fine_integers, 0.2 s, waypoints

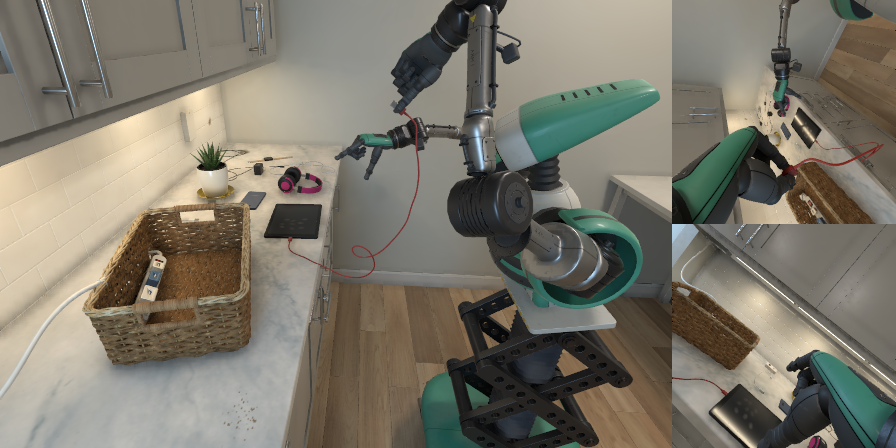R 518 -235 1120, 57 14 -81, 78 22 59, 69, tips 15 -10 124, 15 104 124, 6 44 74, -10 40 66, -21 39 60. L 421 75 1355, 58 17 -80, -5 98 17, 0, tips 16 -38 124, 16 -54 126, 7 -45 63, -10 -43 56, -22 -42 51. Base. Camera 489 844 1494, 6 -88 -47, -100 -8 1
51805,-23458,112031,16094,21189,6721,6923,1511,-1047,12354,1514,10392,12431,621,4359,7437,-982,3971,6606,-2129,3916,5974,42128,7475,135506,67,25143,2334,0,1568,-3758,12419,1615,-5416,12610,653,-4509,6262,-987,-4268,5607,-2182,-4208,5066,0,0,0

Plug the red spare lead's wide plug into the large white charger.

51868,-23370,113995,16155,21300,6717,6884,1513,-1060,12385,1486,10324,12489,622,4359,7447,-984,3974,6586,-2112,3922,5980,42286,7529,137572,84,25219,2410,0,1925,-5962,11516,2111,-3024,11512,652,-4511,6254,-1017,-4217,5642,-2107,-4096,5141,70,5,1
